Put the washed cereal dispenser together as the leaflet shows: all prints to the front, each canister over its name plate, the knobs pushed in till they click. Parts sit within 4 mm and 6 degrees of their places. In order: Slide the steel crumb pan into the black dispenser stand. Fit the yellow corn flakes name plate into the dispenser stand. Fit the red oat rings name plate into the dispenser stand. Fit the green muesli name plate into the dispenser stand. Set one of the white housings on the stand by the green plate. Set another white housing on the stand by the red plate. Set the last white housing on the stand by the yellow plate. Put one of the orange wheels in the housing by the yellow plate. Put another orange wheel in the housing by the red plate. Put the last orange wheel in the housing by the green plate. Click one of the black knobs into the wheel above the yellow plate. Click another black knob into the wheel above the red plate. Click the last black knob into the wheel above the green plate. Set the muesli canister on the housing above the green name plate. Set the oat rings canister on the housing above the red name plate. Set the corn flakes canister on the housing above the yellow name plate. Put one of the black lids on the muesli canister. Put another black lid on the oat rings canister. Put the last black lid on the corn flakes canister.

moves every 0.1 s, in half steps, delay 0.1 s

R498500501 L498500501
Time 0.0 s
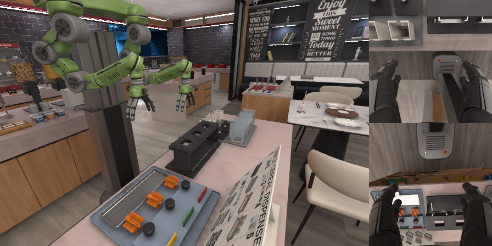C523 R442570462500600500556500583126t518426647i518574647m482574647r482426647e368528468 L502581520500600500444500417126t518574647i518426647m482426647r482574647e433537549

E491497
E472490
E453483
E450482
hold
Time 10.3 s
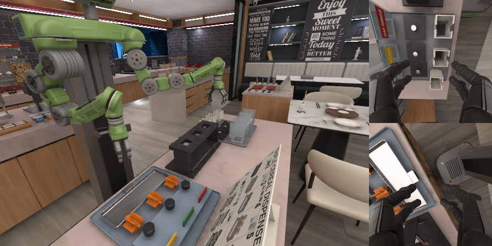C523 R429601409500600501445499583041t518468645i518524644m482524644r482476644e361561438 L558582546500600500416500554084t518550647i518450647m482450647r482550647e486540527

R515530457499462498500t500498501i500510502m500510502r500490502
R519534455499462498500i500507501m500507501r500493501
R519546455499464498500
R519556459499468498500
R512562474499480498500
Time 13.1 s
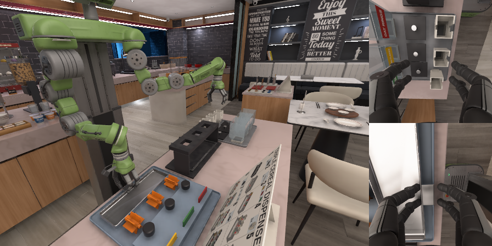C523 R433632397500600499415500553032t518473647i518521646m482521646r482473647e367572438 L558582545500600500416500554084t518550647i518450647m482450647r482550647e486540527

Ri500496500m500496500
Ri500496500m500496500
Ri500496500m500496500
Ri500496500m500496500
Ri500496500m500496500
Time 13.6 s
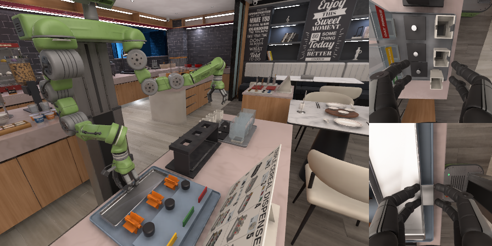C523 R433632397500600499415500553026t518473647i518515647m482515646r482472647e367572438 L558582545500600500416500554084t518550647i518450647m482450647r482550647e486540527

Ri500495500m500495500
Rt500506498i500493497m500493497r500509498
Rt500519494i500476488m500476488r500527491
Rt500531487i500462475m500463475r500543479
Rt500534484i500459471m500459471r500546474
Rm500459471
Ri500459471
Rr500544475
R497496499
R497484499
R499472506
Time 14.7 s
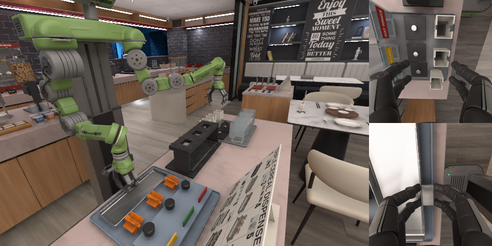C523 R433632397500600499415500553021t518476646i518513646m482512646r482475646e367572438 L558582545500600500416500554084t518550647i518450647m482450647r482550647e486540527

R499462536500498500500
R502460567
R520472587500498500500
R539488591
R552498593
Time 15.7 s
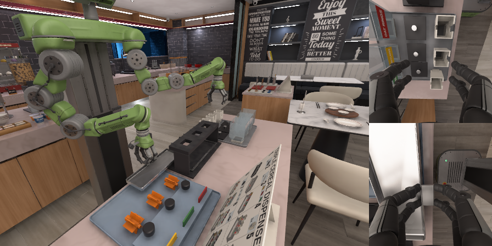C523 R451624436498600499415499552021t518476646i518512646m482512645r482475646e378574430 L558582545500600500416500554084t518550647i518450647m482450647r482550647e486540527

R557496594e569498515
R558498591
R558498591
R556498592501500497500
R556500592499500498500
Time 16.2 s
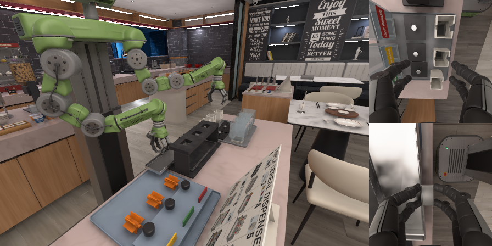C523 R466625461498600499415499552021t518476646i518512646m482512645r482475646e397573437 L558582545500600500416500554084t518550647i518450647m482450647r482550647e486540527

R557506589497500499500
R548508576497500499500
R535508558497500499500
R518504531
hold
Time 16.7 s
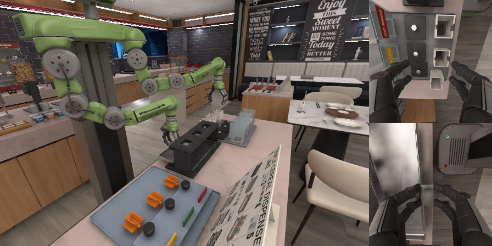C523 R479627480495600496415498552021t518476646i518512646m482512645r482475646e413570448 L558582546500600500416500554084t518550647i518450647m482450647r482550647e486540527

hold
hold
R500498500498500497500
R500498500
R503498498498500497500
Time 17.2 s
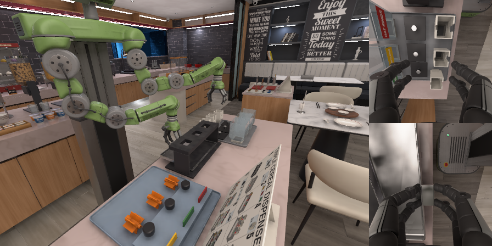C523 R479627480497600496415499552021t518476646i518512645m482512645r482475646e412570448 L558582545500600500416500554084t518550647i518450647m482450647r482550647e486540527

R513500494496500493500
R521502489495500492500
R526500486
R527498487
R531496497
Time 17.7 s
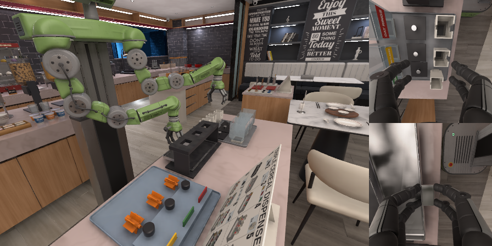C523 R485628478500600493415504552021t518476646i518512645m482512645r482475646e416569448 L558582545500600500416500554084t518550647i518450647m482450647r482550647e486540527

R523500499501500497500
R512504497504502495500
R505506497506500494500
R502504496504498495500
R501500497
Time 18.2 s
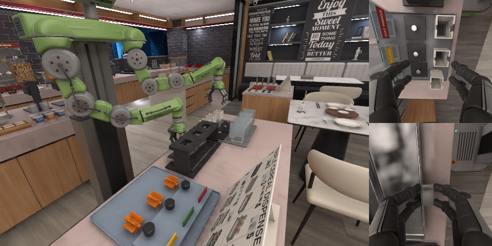C523 R489630477502600496415504553021t519476646i518513646m482512645r482475646e417569448 L558582545500600500416500554084t518550647i518450647m482450647r482550647e486540527

R501498494501500497500
hold
hold
hold
hold
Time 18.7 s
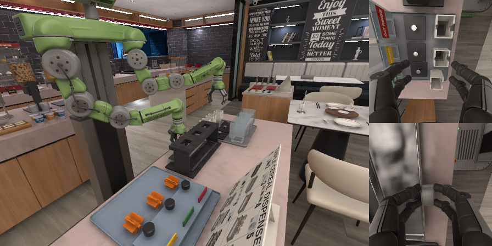C523 R490630477502600497415504553021t518476646i518512645m482512645r482475646e417570447 L558582545500600500416500554084t518550647i518450647m482450647r482550647e486540527

hold
R497498499t500525490i500467481m500468481r500536483
Rt500509497i500488495m500488495r500513496
Rt500499500i500500501m500500501r500500501
Rt500499500i500501500m500501500r500499500
Rt500499500i500501500m500501500r500499500
Rt500499499i500502499m500502499r500499499
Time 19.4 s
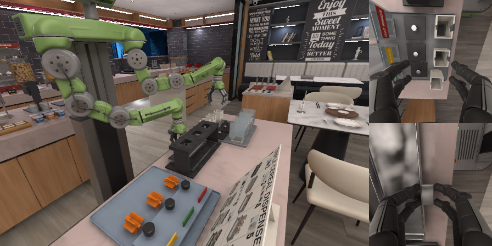C523 R490630476503600497415504553026t518473646i518515646m482515646r482472647e417570447 L558582545500600500416500554084t518550647i518450647m482450647r482550647e486540527

Rt500495500i500507500m500507500r500496500
Rt500494500i500514500m500514500r500495500
Rt500496501r500497500
Rt500500501r500500499
R497498499499500498500t500503500r500503500
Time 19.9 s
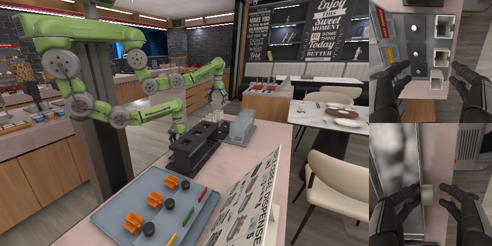C523 R490630476503600497415504553045t518467647i518528646m482528646r482469646e417570447 L558582545500600500416500554084t518550647i518450647m482450647r482550647e486540527

R501494494494500487500t500504500
R504492491487500475500
R503490493483500470500
R501490497481500470500
R499492498481500470500
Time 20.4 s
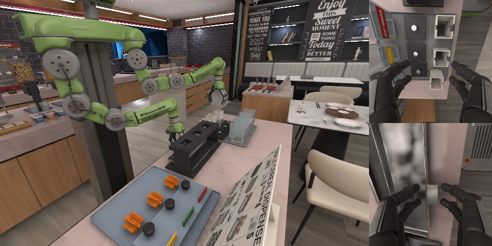C523 R491628475520597487418524552042t518471647i518529646m482529646r482471647e411572447 L558582545500600500416500554084t518550647i518450647m482450647r482550647e486540527

R501494497480500468500
R502494496480500468500
R502492496481500470500m500500501
R504494495481500470500
R506496494482500469500
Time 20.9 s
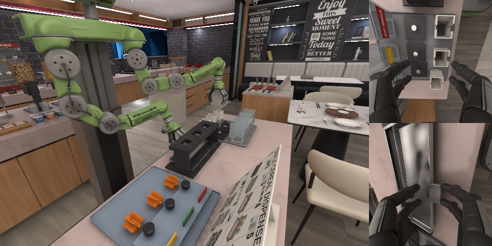C523 R493626474546584470429555545042t518471647i518530646m482530647r482471647e402577447 L558582545500600500416500554084t518550647i518450647m482450647r482550647e486540527

R507496493481500470500m500499500
R509496492481500470500
R512496492480500468500
R514498489481500470500
R516498488482500471500
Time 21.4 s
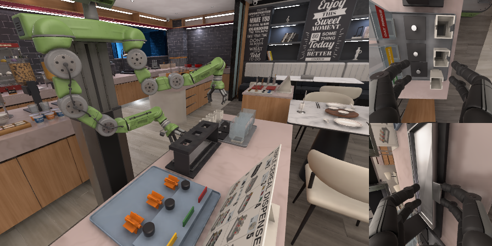C523 R497625471566561457448579532042t518471647i518530646m482530647r482471647e398580447 L558582545500600500416500554084t518550647i518450647m482450647r482550647e486540527

R516498488484498475500
R509498492490498485500
hold
hold
hold
R465476520t500505500i500496501m500494500r500505500
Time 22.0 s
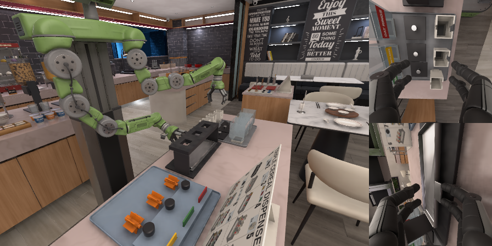C523 R500624469574547452460588524042t518471647i518530646m482530647r482471647e397581448 L558582545500600500416500554084t518550647i518450647m482450647r482550647e486540527

R431454537
R412444533502500503500t500505500i500495500r500505500
R409446513504502507500t500503499i500496499m500496499r500504499
R413456479509502514500t500508498i500488497m500488497r500512497
R422468445512502519500t500500501i500498500m500499500r500501500
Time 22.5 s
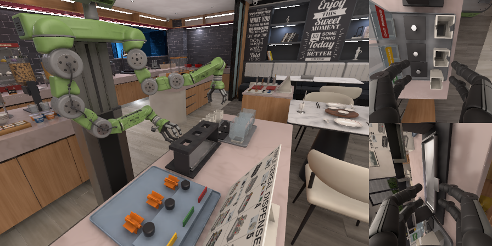C523 R484614475574550454458587526032t518477646i518525647m482524647r482477646e389581444 L558582546500600500416500554084t518550647i518450647m482450647r482550647e486540527

R437482417511502521500t500498501r500498501
R452492402512502523500
R461496397512502523500
R467498396512502523500
R472500392514502522500
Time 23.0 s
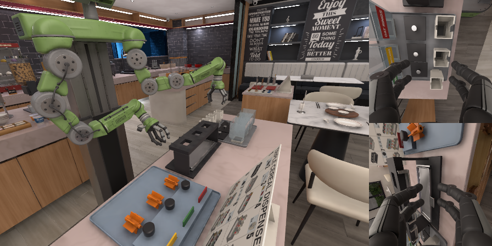C523 R467610452561570462441572537029t518477647i518522646m482522647r482478647e371579424 L558582545500600500416500554084t518550647i518450647m482450647r482550647e486540527

R476500392513502520500
R482498393512500519500
R488498392510500520500e470484531
R495498392510502520500
R502498392512502519500
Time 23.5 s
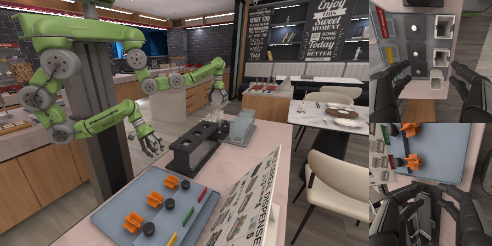C523 R463610423546584471429554545030t518477647i518522646m482522647r482478647e361575428 L558582545500600500416500554084t518550647i518450647m482450647r482550647e486539527

R507500391511500517500
R513500390509500518500
R518498391508502516500
R522498393508502516500
R528498395508502516500
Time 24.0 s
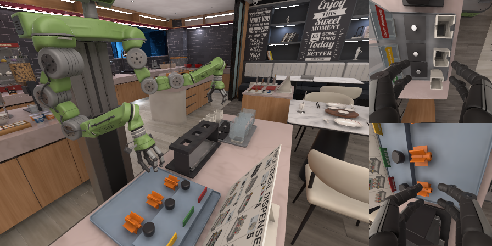C523 R465611397533592480422538549030t518477647i518522647m482522647r482478647e374575432 L558582545500600500416500554084t518550647i518450647m482450647r482550647e486539527

R531498395507500515500
R531498395507500515500
R532498397507502515500
R532498397509502514500
R533498396509500514500
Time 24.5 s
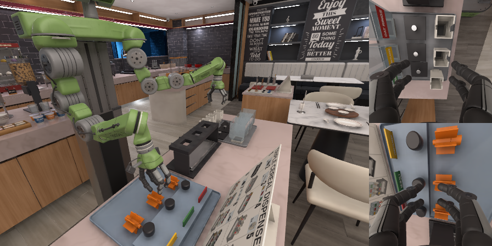C523 R473611369519597488418522552030t518477647i518522647m482522647r482478647e399570417 L558582545500600500416500554084t518550647i518450647m482450647r482550647e486539527

R532498397507500515500
R532498397507500515500
R531498400506500513500
R531500404506500513500
R521516429504500510500
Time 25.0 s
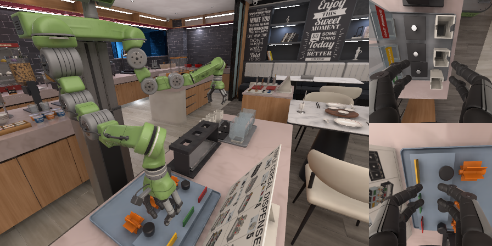C523 R483611339504600498415504553030t518477647i518522647m482522647r482478647e424551389 L558582545500600500416500554084t518550647i518450647m482450647r482550647e485539527

R512530459500502504500
R502526485
R501508497
hold
hold
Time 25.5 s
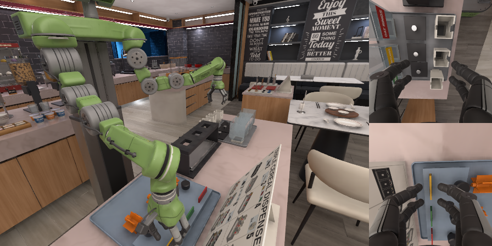C523 R485616330500600500416500554030t518477647i518522647m482522647r482478647e429546383 L558582545500600500416500554084t518550647i518450647m482450647r482550647e485539527

hold
hold
hold
R498500504
hold
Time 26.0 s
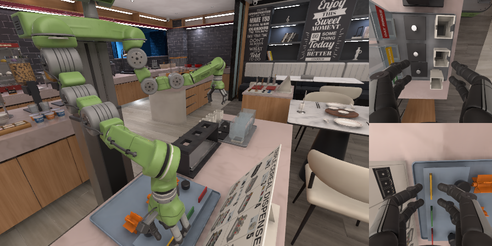C523 R486616331500600499416501554030t518477647i518522647m482522647r482478647e429546384 L558582545500600500416500554084t518550647i518450647m482450647r482550647e486539527

hold
hold
R496516498t500503500i500498500m500498500r500502500
R496532498502498499500t500505500i500495500m500495500r500505500
R494540499t500505500
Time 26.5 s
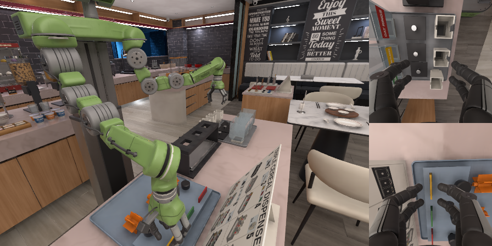C523 R485619331500600499416500554027t518478647i518522647m482522647r482478647e429547383 L558582545500600500416500554084t518550647i518450647m482450647r482550647e485539527

R495534496500500500500t500505500i500495500m500495500r500505500
R494522499t500505500i500495500m500495500r500505500
Rt500505500i500495500m500495500r500505500
Rt500505500i500495500m500495500r500505500
Rt500505500i500495500m500495500r500505500
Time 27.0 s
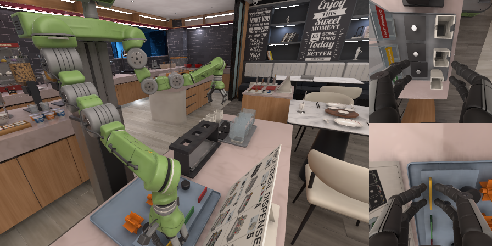C523 R485625330500600500415500553013t518486647i518515647m482515647r482485647e429547382 L558582545500600500416500554084t518550647i518450647m482450647r482550647e485539527

Rt500505500i500495500m500495500r500505500
Rt500505500i500495500m500495500r500505500
Rt500505500i500495500m500495500r500505500
Rt500501499i500498499m500498499r500502499
Rt500513493i500481490m500481490r500518490
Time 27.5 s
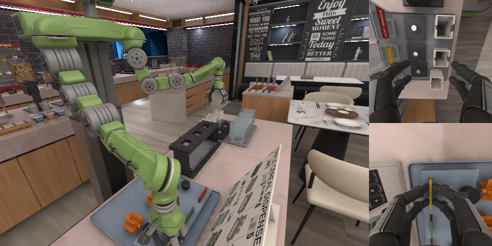C523 R485625330500600500415500553002t519492648i518510648m482509648r482491647e429547382 L558582545500600500416500554084t518550647i518450647m482450647r482550647e485539527

Rt500524485i500466477m500466477r500533478
Rt500531479i500457467m500458467r500542468
Ri500458468
R497496499m500459469
R496496500r500540470
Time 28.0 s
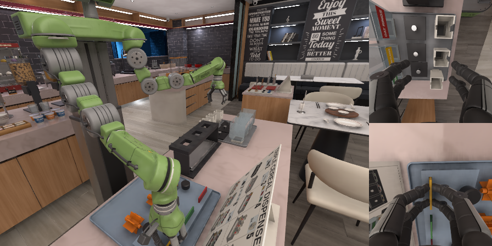C523 R485625330500600500415500553000t519494646i518508646m482507646r482493645e429547382 L558582545500600500416500554084t518550647i518450647m482450647r482550647e485539527

R496496500
hold
hold
hold
R499454506
R501412513
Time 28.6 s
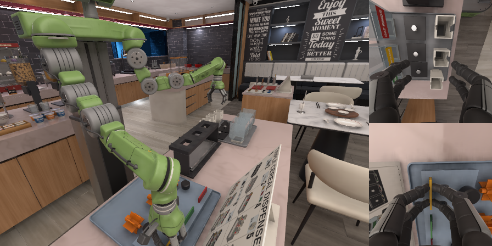C523 R485624330500600500415500553000t519494646i518508646m482507646r482493645e429547382 L558582545500600500416500554084t518550647i518450647m482450647r482550647e485539527

R511406536502500499500
R520424561
R528444582503500501500
R535466592
R536476598504500500500
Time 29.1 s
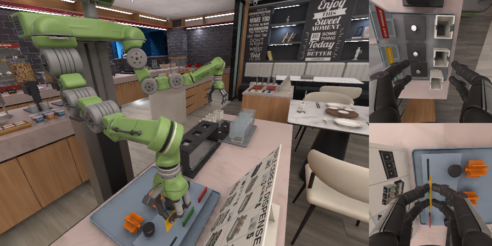C523 R489604342501600500416501554000t519494646i518508646m482507646r482493645e428547390 L558582545500600500416500554084t518550647i518450647m482450647r482550647e485539527

R537478600
R536478598
R536476598504500500500
R534478599
R533478597503500498500
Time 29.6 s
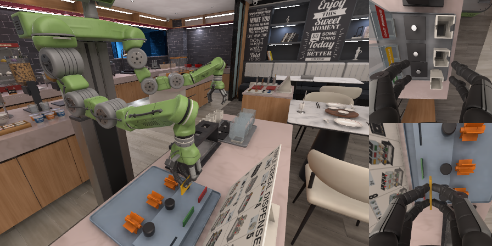C523 R501598371502600503416500554000t519494646i518508646m482507646r482493645e432548405 L558582545500600500416500554084t518550647i518450647m482450647r482550647e485539527

R529478598
R527478599503500498500
R526478600
R524478601
R521478603504500500500
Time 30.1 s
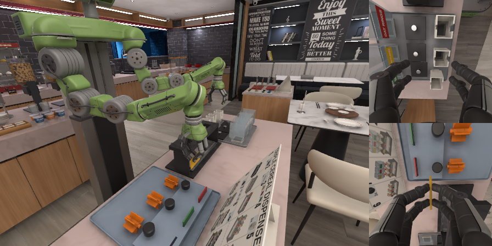C523 R509593395503600504416501554000t519494646i518508646m482507646r482493645e434548414 L558582545500600500416500554084t518550647i518450647m482450647r482550647e485539527

R518478602
R515478602503500498500
R512478601
R509478603503498498500
R504478604
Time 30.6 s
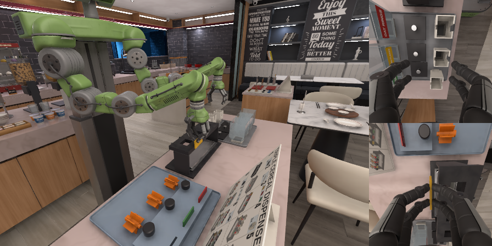C523 R514587423504600506416500554000t519494646i518508646m482507646r482493645e438546426 L558582545500600500416500554084t518550647i518450647m482450647r482550647e485539527

R503480605503500498500
R503480605
R502478603503500498500
R502480603
R502478603
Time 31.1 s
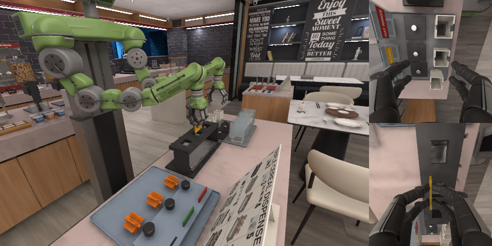C523 R516582452505600508416500554000t519494646i518508646m482507646r482493645e440544438 L558582545500600500416500554084t518550647i518450647m482450647r482550647e485539527

R500478604503500498500
R500480604
R501484602503500498500
R501504594
R502530584503500498500
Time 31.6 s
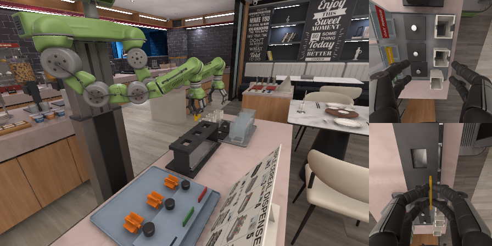C523 R518577483506599509416500554000t519494646i518508646m482507646r482493645e444539454 L558582545500600500416500554084t518550647i518450647m482450647r482550647e485539527

R498550553
R497552521
R497534502
R496512498
hold
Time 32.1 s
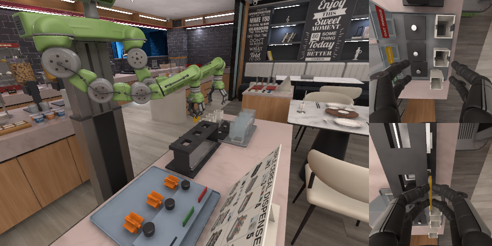C523 R518588493507599510416500554000t519494646i518508646m482507646r482493645e444543457 L558582545500600500416500554084t518550647i518450647m482450647r482550647e485539527

hold
hold
R498502497
R500506493
R498510494501498502500
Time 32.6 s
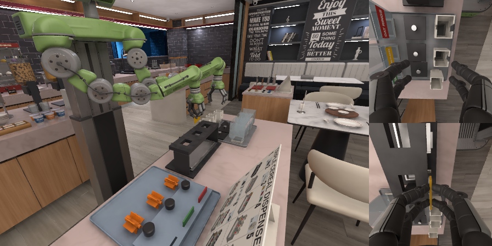C523 R518589492507599510416500554000t519494646i518508646m482507646r482493645e444544457 L558582546500600500416500554084t518550647i518450647m482450647r482550647e485539527

R498510497
R497508499500500500500
R498506497
hold
R497500492
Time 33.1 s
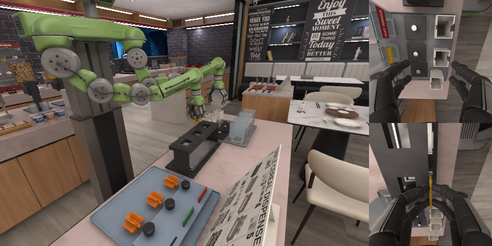C523 R519591492506599511415499553000t519494646i518508646m482507646r482493645e444544457 L558582545500600500416500554084t518550647i518450647m482450647r482550647e485539527

R494498490
R491498489
R495500496492500503500
R499504503484500508500
R502508506481500512500
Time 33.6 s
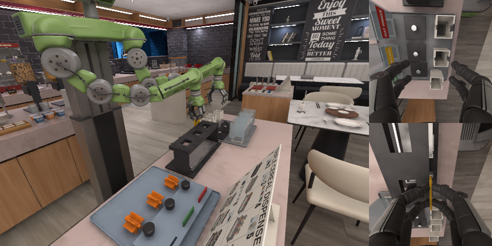C523 R518591490505599509415500553000t518494646i518508646m482507646r482493645e444544456 L558582545500600500416500554084t518550647i518450647m482450647r482550647e485539527

R500508504486500509500
R497508502
R496508500
R494508499
R494510499
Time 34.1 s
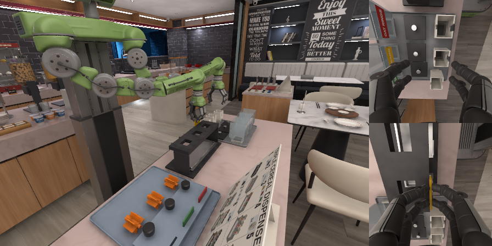C523 R519594491499600500415499553000t519494646i518508646m482507646r482493645e448537460 L558582545500600500416500554084t518550647i518450647m482450647r482550647e485539527

R497512499
R497510499
R496508498
R494510499
hold
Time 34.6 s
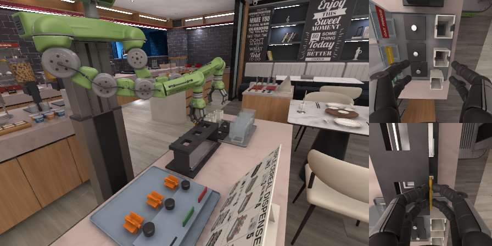C523 R519597491499600500415499553000t519494646i518508646m482507646r482493645e448538461 L558582545500600500416500554084t518550647i518450647m482450647r482550647e485539527

hold
R496500498
hold
Rt500527483i500461472m500462473r500536474
Rt500513494i500480490m500481490r500518491
Rt500499500i500499500m500499500r500501500
Rt500499500i500501500m500501500r500499500
Rt500499500i500501500m500501500r500499500
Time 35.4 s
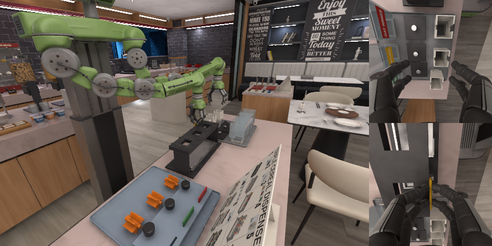C523 R519598491499600500415500553001t519492646i518509646m482509646r482492646e448538460 L558582545500600500416500554084t518550647i518450647m482450647r482550647e485539527

Rt500499499i500501499m500501499r500499499
Rt500497499i500503499m500503499r500497499
Rt500489500i500510500m500510500r500489500
Rt500484501i500513501m500513501r500484501
Rt500484501i500509501m500509501r500484501
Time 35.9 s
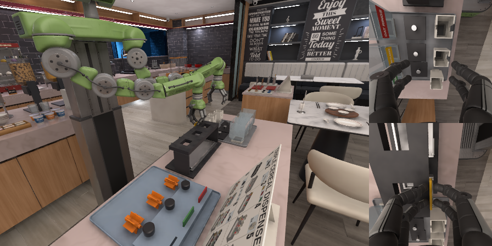C523 R519598491499600500415500553014t519486645i518516646m482515646r482486645e448539460 L558582545500600500416500554084t518550647i518450647m482450647r482550647e485539527

R497498499t500488500r500487501
Rt500492500r500491501
Rt500505499i500493498m500493498r500506499
Rt500519496i500479492m500479492r500522494
Rt500530490i500465483m500465483r500538484
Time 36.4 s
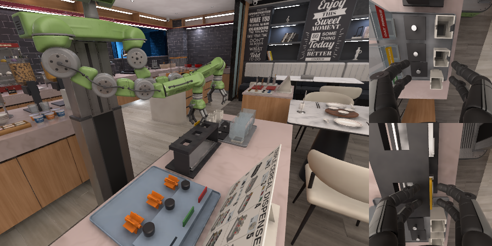C523 R519598491499600500415500553020t519479645i518515644m482514644r482481644e448538461 L558582545500600500416500554084t518550647i518450647m482450647r482550647e485539527

Rt500528487i500465479m500465479r500538479
Rt500488505i500517506m500517506r500486506
Rt500484506i500521506m500521506r500483506
Rt500482506i500524506m500524506r500481506
Rt500493502i500510502m500511502r500491502
